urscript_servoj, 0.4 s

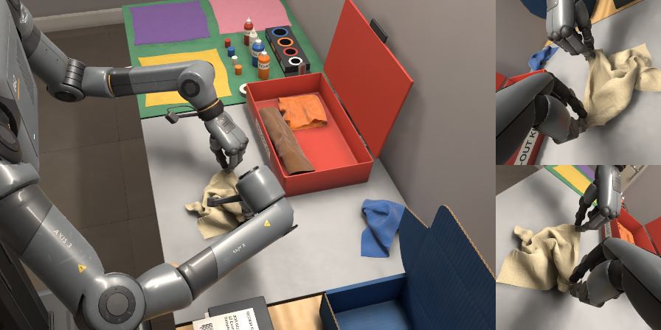R joints 27 47 -36 85 -96 61 122, 516 -125 45, 0 -1 -100, 25 97 -1, 0, tips 15 39 123, 24 54 125, 6 45 63, -14 43 56. L joints 14 18 -18 96 -140 71 150, 508 28 41, -1 1 -100, -60 80 1, 0, tips 17 -39 122, 24 -54 123, 6 -45 63, -14 -43 56. Torso joints 690. Base. Camera 300 -844 971, 20 67 -72, 96 -28 1
servoj([0.4628, 0.8242, -0.6296, 1.4893, -1.6708, 1.0646, 2.1328]) # right
rq_move(255) # right
set_thumb([0.015, 0.039, 0.123]) # right
set_index([0.024, 0.054, 0.125]) # right
set_middle([0.006, 0.045, 0.063]) # right
set_ring([-0.014, 0.043, 0.056]) # right
servoj([0.2487, 0.3191, -0.3228, 1.6720, -2.4421, 1.2329, 2.6137]) # left
rq_move(255) # left
set_thumb([0.017, -0.039, 0.122]) # left
set_index([0.024, -0.054, 0.123]) # left
set_middle([0.006, -0.045, 0.063]) # left
set_ring([-0.014, -0.043, 0.056]) # left
set_torso([0.690])
set_base([0.000, 0.000, 0.0000])

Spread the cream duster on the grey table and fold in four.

servoj([0.4527, 0.9201, -0.5857, 1.6445, -1.6325, 1.1251, 2.2070]) # right
rq_move(254) # right
set_thumb([0.018, 0.048, 0.120]) # right
set_index([0.024, 0.045, 0.121]) # right
set_ring([-0.013, 0.043, 0.056]) # right
servoj([0.3409, 0.3516, -0.3239, 1.6620, -2.2640, 1.3664, 2.4349]) # left
set_thumb([0.018, -0.045, 0.120]) # left
set_index([0.024, -0.049, 0.121]) # left
set_ring([-0.013, -0.043, 0.056]) # left
set_base([0.000, 0.000, 0.0004])
